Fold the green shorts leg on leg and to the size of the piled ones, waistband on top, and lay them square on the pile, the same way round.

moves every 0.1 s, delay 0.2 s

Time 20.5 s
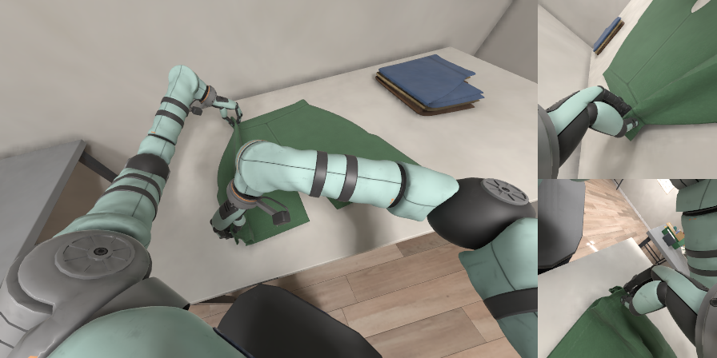C554 R471595285500600500406500466000t512541600i518552605m502550605e560557273 L457599390500600500406500466001t515465603i518451605m506452605e418573316 E528542

R516478505 L508489501
R517477505i499472485 L508488501500501500500
R517478504 L508488502
R517478504 L509489502
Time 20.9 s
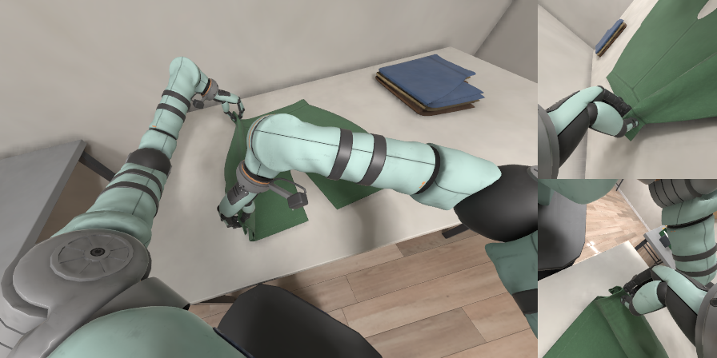C554 R477586288500600500406500466000t512541600i518552605m502550605e565551273 L460596391500600500406500466001t515465603i518451605m506452605e420571318 E528542

R518479505 L509490502
R517480505 L509490502
R517482505 L510490501
R516483505 L509491501
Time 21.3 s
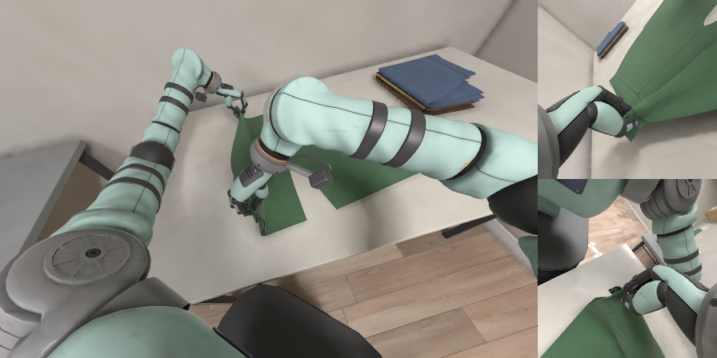C554 R485576291500600500406500466000t512541600i518552605m502550605e571545272 L464591393500600500406500466001t515465603i518451605m506452605e423568320 E528542

R515484504 L509492501
R514486503 L508493501
R513488503 L507493501
R509491502 L505495500
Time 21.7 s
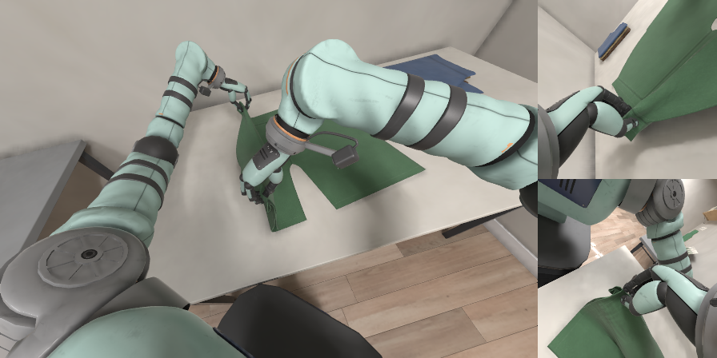C554 R492569293500600500406500466000t512541600i518552605m502550605e575541271 L468588394500600500406499466001t515465603i518451605m506452605e426566322 E528542

R504495500
hold
hold
hold
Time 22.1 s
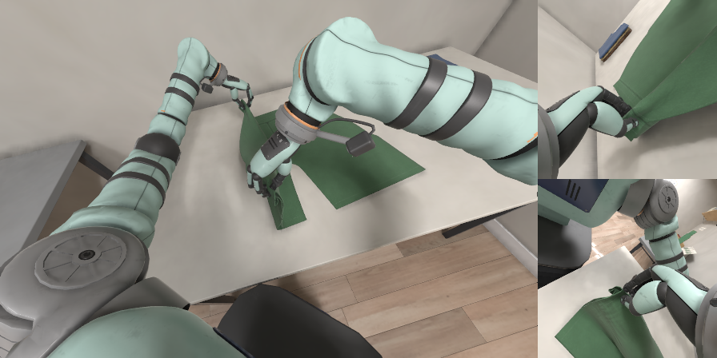C554 R495567294500600500406500466000t512541600i518552605m502550605e577539270 L469587395500600500406500466001t515465603i518451605m506452605e428565323 E528542

R501499498
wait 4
R508495501 L504496499
R515492504 L507494500
R520491505 L509493501
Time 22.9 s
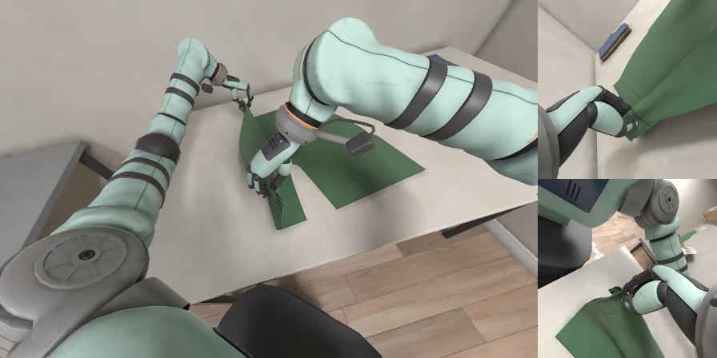C554 R495567294500600500406500465000t512541600i518552605m502550605e577539270 L470587395500600500406500466001t515465603i518451605m506452605e428565323 E528542

R523490506 L509493501
R525490507 L510493502
R527492508 L511494502501499500500
R528495509 L512494502
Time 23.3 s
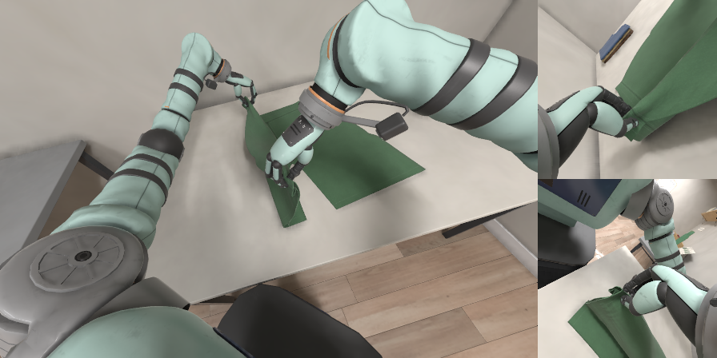C554 R504563297500600500406500465000t512541600i518552605m502550605e582538268 L473585396500600500406499466001t515465603i518451605m506452605e431563324 E528542

R528496509 L512495502
R529497509 L512495502
R528498508 L512496502
R526499507 L512496502
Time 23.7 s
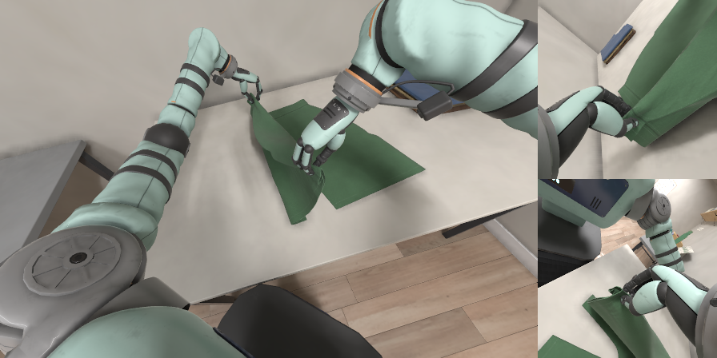C554 R517561302500600500406500466000t512541600i518552605m502550605e588537265 L478584398500600500406500466001t515465603i518451605m506452605e435561325 E528542

R524499507 L510497502
R522498507 L509497501i498528484
R518498505 L508497501
R510498502
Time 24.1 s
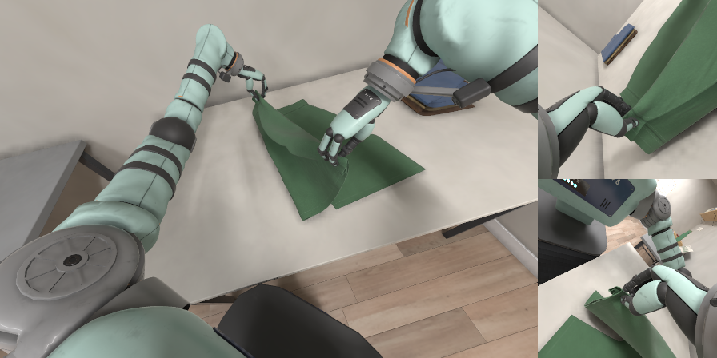C554 R528562306500600500406500466000t512541600i518552605m502550605e592537262 L483583400500600500406500466001t515465603i518451605m506452605e439559326 E528542

L501498498
R500498498501501500500
hold
hold
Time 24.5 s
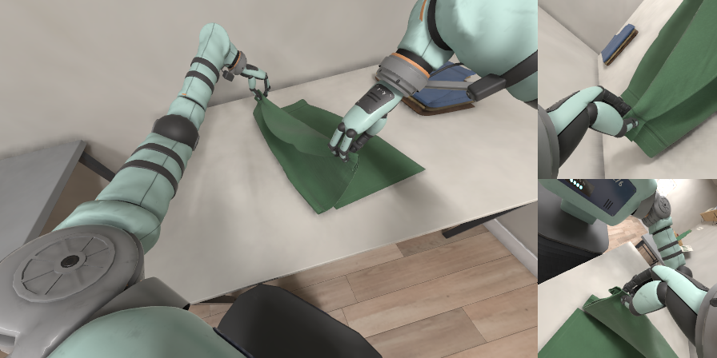C554 R531561307500600500406500466000t512541600i518552605m502550605e594537261 L485583400500600500406500466001t515465603i518451605m506452605e442557327 E528542

hold
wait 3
R499499498 L498497497 B501499500
R497499498 L497497497 B502498499
R497498498 L496498497 B502497499
